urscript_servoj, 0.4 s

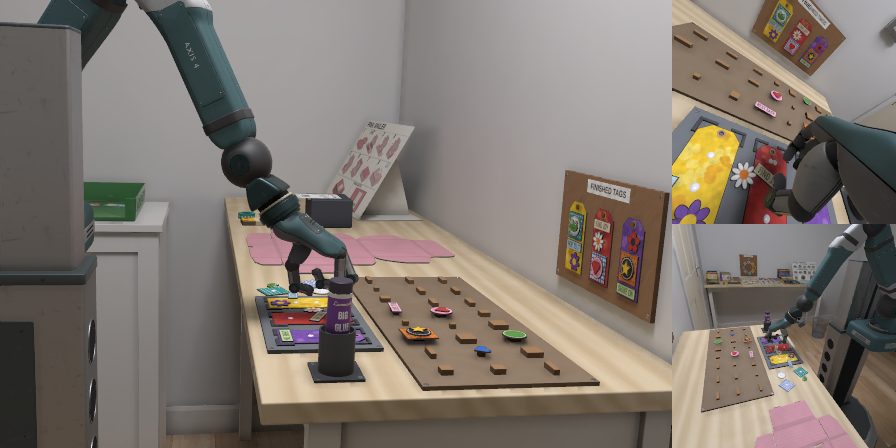R joints 110 27 127 -11 4, -88 -469 30, 3 -2 -100, -38 -92 1, 12, tips 17 28 106, 18 66 108, 6 44 74. Torso joints 595. Base. Camera -1195 -300 343, 97 -17 -17, -16 -99 4
servoj([1.9118, 0.4662, 2.2198, -0.1981, 0.0669])
rq_move(224)
set_thumb([0.017, 0.028, 0.106])
set_index([0.018, 0.066, 0.108])
set_middle([0.006, 0.044, 0.074])
set_torso([0.595])
set_base([0.000, 0.000, 0.0000])

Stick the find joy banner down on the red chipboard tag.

servoj([1.9124, 0.4826, 2.2183, -0.2081, 0.0655])
rq_move(223)
set_thumb([0.017, 0.028, 0.107])
set_index([0.017, 0.065, 0.108])
set_base([0.000, 0.000, -0.0001])
